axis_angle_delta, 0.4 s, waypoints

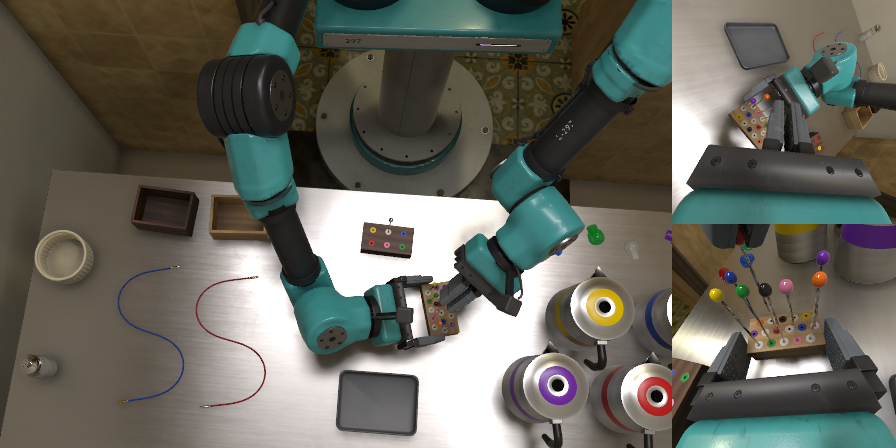R 691 -21 33, -18 92 -34, 98 19 0, 90. L 687 2 139, 50 -66 -56, -56 -74 38, 6. Camera 877 -163 1230, -27 -2 -96, -4 100 -1

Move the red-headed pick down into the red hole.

right position: 0.1 0.0 0.0; rotation: -0.01 0.01 -1.00 0.5; gripper: 8.2
left position: 0.0 0.0 -1.0; rotation: 0.98 -0.09 -0.16 0.1; gripper: 0.4
